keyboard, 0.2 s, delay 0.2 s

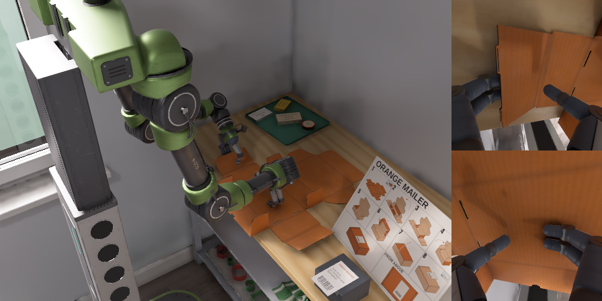R 73 1287 1410, -11 98 18, 50 21 -84, 47, tips 0 -33 129, 12 31 130, -12 32 130. L -42 1274 1607, 12 97 -19, 50 -23 -83, 49, tips 0 33 130, 12 -33 131, -12 -32 131. Base. Camera 1296, -4 60 80, 100 6 0

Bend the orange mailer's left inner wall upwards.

R> index 0 1 1 L> d5 r20 s8 k3 l1 x1
